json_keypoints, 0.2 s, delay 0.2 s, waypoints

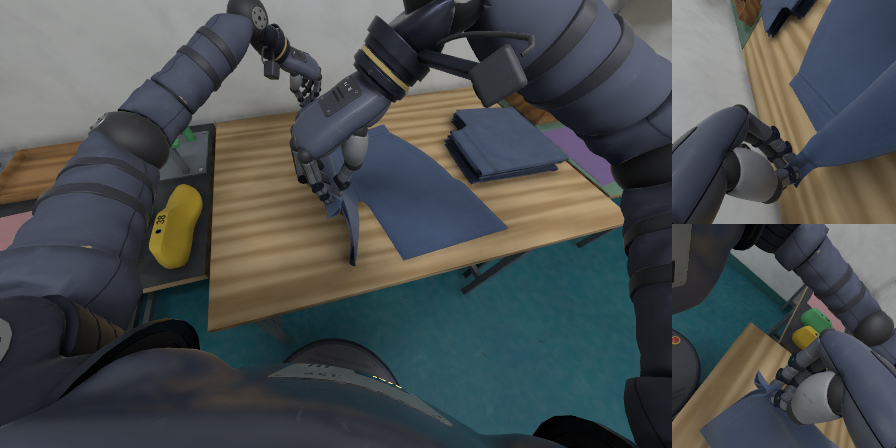R 325 67 249, 0 1 -100, -49 87 1, 0, tips 15 39 124, 21 51 125, 3 48 126, -13 47 122, -28 49 109. L 724 226 144, 25 16 -96, -49 87 2, 0, tips 17 -38 124, 22 -54 125, 6 -52 126, -12 -47 122, -28 -49 109. Base. Head 12 56. Camera 119 15 487, 55 12 -83, 21 -98 0
{"right": {"points": [325.4, 66.1, 368.9, 330.1, 58.3, 248.8, 320.3, 75.7, 249.0], "thumb": [14.5, 38.6, 124.3], "index": [20.6, 51.5, 125.5], "middle": [3.3, 48.5, 125.8], "ring": [-12.7, 46.9, 121.9], "little": [-27.7, 49.3, 109.3]}, "left": {"points": [694.1, 206.8, 258.5, 718.8, 234.5, 144.0, 728.8, 216.9, 143.6], "thumb": [17.3, -37.6, 124.0], "index": [21.6, -53.9, 125.3], "middle": [5.9, -51.8, 126.3], "ring": [-12.4, -47.5, 121.9], "little": [-27.6, -48.9, 109.2]}, "base": [0.0, 0.0, 0.000], "head": [0.209, 0.979]}

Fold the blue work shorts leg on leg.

{"right": {"points": [350.9, 20.1, 391.3, 355.5, 11.8, 271.3, 345.6, 29.2, 271.3], "thumb": [20.7, 77.2, 103.1], "index": [19.4, 30.4, 115.1], "middle": [5.4, 37.9, 119.2], "ring": [-12.7, 46.8, 121.9], "little": [-27.5, 49.6, 109.3]}, "left": {"points": [704.9, 171.9, 267.7, 733.1, 209.5, 156.8, 743.0, 192.2, 155.2], "thumb": [20.6, -75.0, 103.8], "index": [19.2, -32.9, 115.0], "middle": [5.0, -38.8, 119.5], "ring": [-12.4, -48.2, 121.9], "little": [-27.0, -49.7, 109.1]}}
